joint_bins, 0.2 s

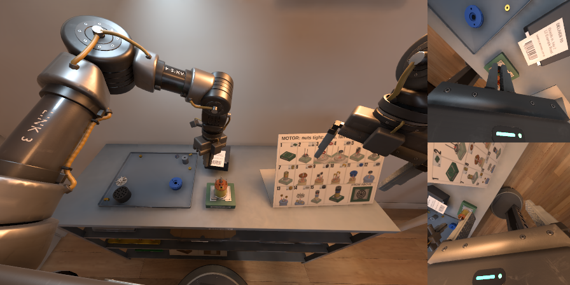R joints 149 41 -113 133 -74 44 -141, 359 -267 339, 0 0 -100, -63 -77 0, 110. L joints 115 2 -116 96 -70 29 42, 485 71 161, -11 12 -99, 66 -73 -17, 7. Torso joints 688. Base. Camera 133 9 590, 73 8 -67, 11 -99 0

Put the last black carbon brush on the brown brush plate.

128 128 128 128 128 128 128 255 139 111 126 131 134 133 95 0 127 128 128 128
